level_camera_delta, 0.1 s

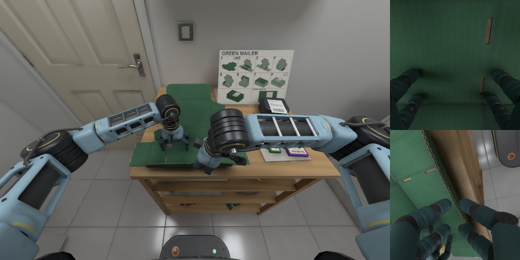R 31 396 231, -15 95 28, -36 21 -91, 8, tips 19 -12 131, 19 13 132, -19 12 132, -19 -14 131. L -89 487 359, 0 100 5, -100 0 0, 88, tips 19 53 131, 19 -52 131, -19 -50 132, -19 50 132. Base. Head 0 47. Camera 504, 0 73 68, 100 0 0

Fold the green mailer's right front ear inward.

R529503491475531528492t500506500i500494500m500494500r500505500 L499510500501500500498t500498501i500501501m500500500r500500500 B500500500 E501500
